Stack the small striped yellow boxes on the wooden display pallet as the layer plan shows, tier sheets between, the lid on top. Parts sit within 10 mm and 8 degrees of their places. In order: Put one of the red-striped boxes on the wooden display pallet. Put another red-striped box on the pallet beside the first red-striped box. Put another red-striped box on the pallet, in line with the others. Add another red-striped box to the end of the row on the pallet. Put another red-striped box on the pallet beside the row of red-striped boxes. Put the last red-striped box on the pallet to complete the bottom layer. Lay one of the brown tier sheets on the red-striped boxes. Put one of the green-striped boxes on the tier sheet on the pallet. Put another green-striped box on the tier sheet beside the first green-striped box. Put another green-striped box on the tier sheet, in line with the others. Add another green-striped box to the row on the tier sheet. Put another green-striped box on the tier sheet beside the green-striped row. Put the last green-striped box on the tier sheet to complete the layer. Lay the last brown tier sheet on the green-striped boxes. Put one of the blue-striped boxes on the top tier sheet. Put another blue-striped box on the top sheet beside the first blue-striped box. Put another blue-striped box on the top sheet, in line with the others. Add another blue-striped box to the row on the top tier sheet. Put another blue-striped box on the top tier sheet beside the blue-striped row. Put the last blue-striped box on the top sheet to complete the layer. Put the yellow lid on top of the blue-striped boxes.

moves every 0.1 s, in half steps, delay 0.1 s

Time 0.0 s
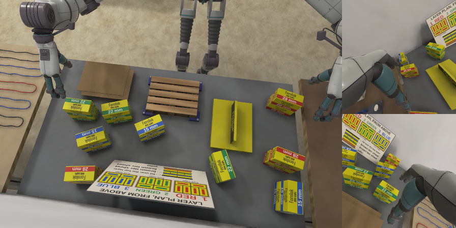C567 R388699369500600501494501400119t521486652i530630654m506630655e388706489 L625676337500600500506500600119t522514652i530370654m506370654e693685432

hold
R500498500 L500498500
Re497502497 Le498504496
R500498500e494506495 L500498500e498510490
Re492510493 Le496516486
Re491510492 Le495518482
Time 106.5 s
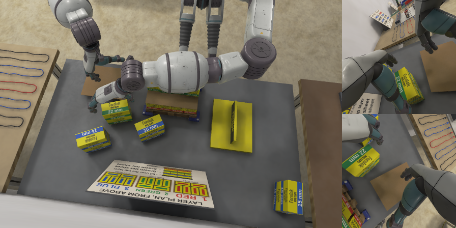C567 R426719395547584528420554473119t522477646i530639648m506640649e372667491 L434719351500600500597500522119t522523647i530361648m506361650e572667373

hold
hold
Rt500502501i500497502m500496502 L501506498
Rt500506503i500493504m500492504 L501514498
Rt500509505i500490505m500490504 L501530498
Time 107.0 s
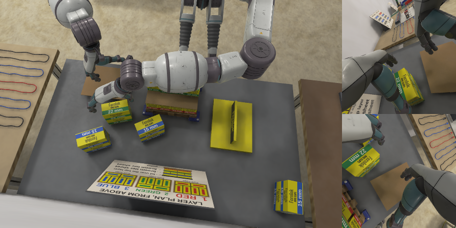C567 R426719395547584528420554473119t522478647i530637650m506637651e372667491 L434720351500600500598500522119t522523647i530361648m506361650e572668373

Rt500509505i500489504m500489503 L501542498500498500500
Rt500508504i500489503m500489502 L501552498
Rt500509502i500492501m500493501 L500550497
Rt500509501i500495500m500495500 L500538500e500516500
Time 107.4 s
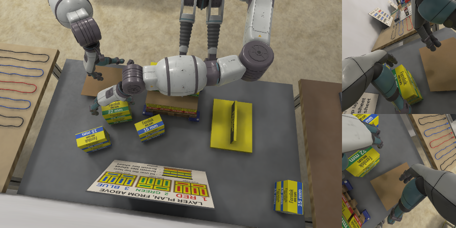C567 R426719395547584528420554473114t521489653i530623655m506623655e372667491 L434728350500600500597500523119t522523647i530361648m506361650e572674373

Rt500503501i500499500m500499500 L500526500e500506500
Rt500512502i500493501m500495500 L500510500
Rt500502500i500499500m500498500
Rt500505501i500496501m500498500
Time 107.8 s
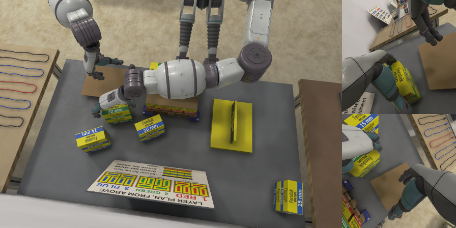C567 R426719395547584528420554473097t522500655i530616655m506619655e372667491 L434733350500600500597500523119t522523647i530361648m506361650e572675373

Rt500512501i500491501m500495500 L500500500
Rt500497499i500500499m500499500 Lt500499501i500501501m500503501
R490504502500502497500t500497498i500500499m500497500 L500502500t500495503i500505503m500506503
R479508503500506494500t500497498i500499499m500495500 L500504500t500492505i500508505m500509505
